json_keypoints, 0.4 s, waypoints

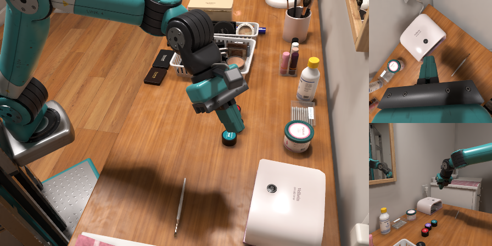R 567 -569 216, 5 -63 -77, -100 -7 -1, 0. Camera 302 -889 680, 31 60 -74, 84 -53 -9
{"arm": {"points": [561.5, -492.9, 309.1, 577.2, -568.0, 216.3, 557.2, -569.3, 216.1]}}

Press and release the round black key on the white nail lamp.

{"arm": {"points": [589.3, -553.1, 260.3, 603.0, -618.0, 159.8, 582.9, -619.1, 159.7]}}
